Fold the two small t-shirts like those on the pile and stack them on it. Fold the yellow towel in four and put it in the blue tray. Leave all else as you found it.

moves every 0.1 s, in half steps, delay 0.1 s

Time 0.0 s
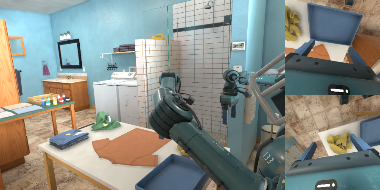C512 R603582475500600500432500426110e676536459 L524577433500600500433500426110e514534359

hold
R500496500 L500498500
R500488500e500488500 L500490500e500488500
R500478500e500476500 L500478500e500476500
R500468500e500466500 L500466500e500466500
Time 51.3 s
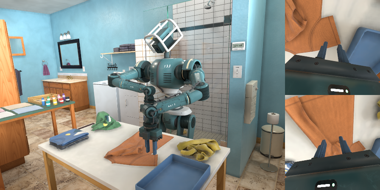C512 R501606535492599490578500437042e447537585 L504619473500600500578500437032e574547497

R425500457492500507500
R433500458491500506500
R438502458493500505500
R445506460495500504503
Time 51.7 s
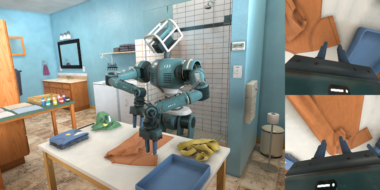C512 R485606525488598484578500437042e443535589 L504619473500600500578500437032e574547497

R447512454493500505500
R447516454493500505500
R447520454495500504500e510508492
R450524455495500504500e512508491
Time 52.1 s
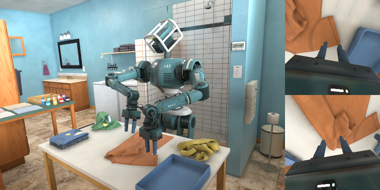C512 R473609516485597480578500437045e443537589 L504619473500600500578500437032e574547497

R454524456495500504500
R456526460495500504500
R459524463493500505500
R461522466493500505500
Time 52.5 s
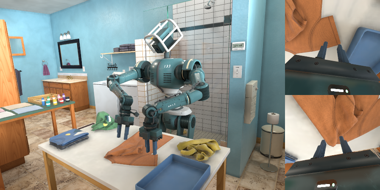C512 R463614507482596478578500437045e446540587 L504619473500600500578500437032e574547497

R466518468495500504500
R472516474495500504500
R483508485
hold
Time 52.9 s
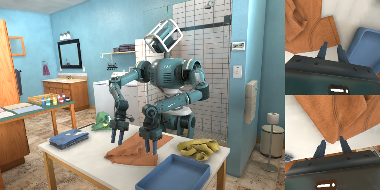C512 R455618500479594474578500437045e450544584 L504619473500600500578500437032e574547497

hold
hold
R499508498
R498514494500500500497
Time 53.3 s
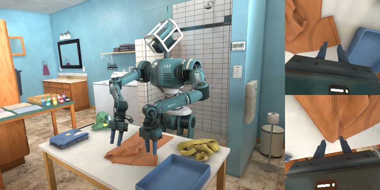C512 R454618500478594473578500437045e450544584 L504619473500600500578500437032e574547497

R499520492
R499520492
R498522490
R496522491
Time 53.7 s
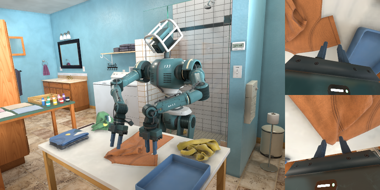C512 R454622498479594473578500437042e453547583 L504619473500600500578500437032e574547497

R499522492
R499520492
R499518492
R500514494
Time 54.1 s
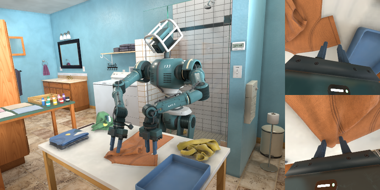C512 R453627496479594473578500437042e457550581 L504619473500600500578500437032e574547497

R499508496
hold
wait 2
R500500500500500500493
hold
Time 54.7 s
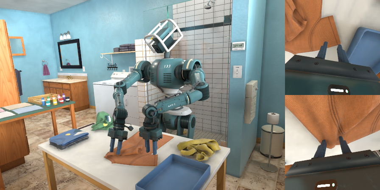C512 R453628495479594473578500437042e459552581 L504619473500600500578500437032e574547497

hold
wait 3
R502500499500500500494
hold
hold
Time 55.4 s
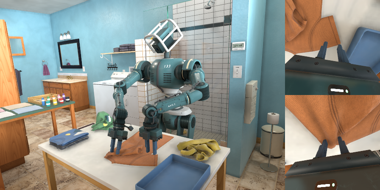C512 R453628495479594473578500438034e459552581 L504619473500600500578500437032e574547497

hold
R500500500500500500495
hold
hold
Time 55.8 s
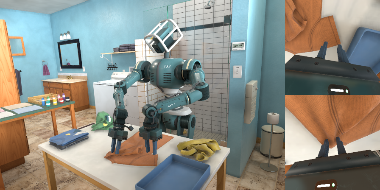C512 R454628495478594473578500437024e459552580 L504619473500600500578500437032e574547497

hold
R499500498500500500495
hold
R502500499
hold
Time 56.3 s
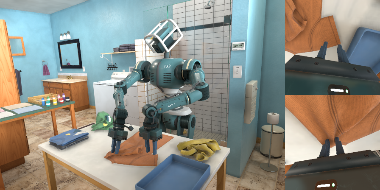C512 R453628495478594473578500437019e459552580 L504619473500600500578500437032e574547497

R500500500500500500495
R500500500
hold
hold
R500500500500500500493
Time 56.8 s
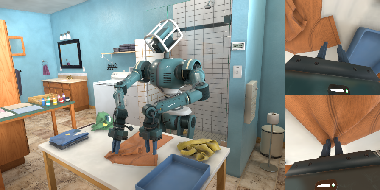C512 R454628495479594473578500437014e459552580 L504619473500600500578500437032e574547497

R502500499500500500493
hold
R500500500500500500495
hold
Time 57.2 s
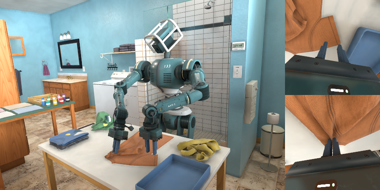C512 R454628495479594473578500438004e459552580 L504619473500600500578500437032e574547497

hold
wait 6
R496496501
R493490503
R489484504e486484503
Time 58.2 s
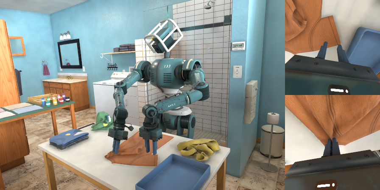C512 R454628495479594473578500438003e459551580 L504619473500600500578500437032e574547497

R489482504
R487482505
R485484506
R485488506
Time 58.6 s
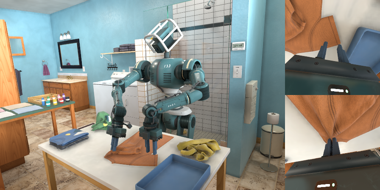C512 R451625496478594473578500437003e456548582 L504619473500600500578500437032e574547497

R483492507
R484496509
R484498509
R480500510
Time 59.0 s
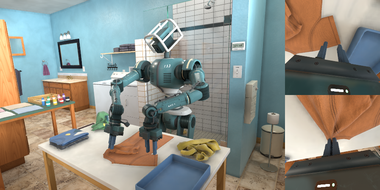C512 R448623498479594473578500438003e453547583 L504619473500600500578500437032e574547497

R478500509
R478502511
R478502511
R480502510
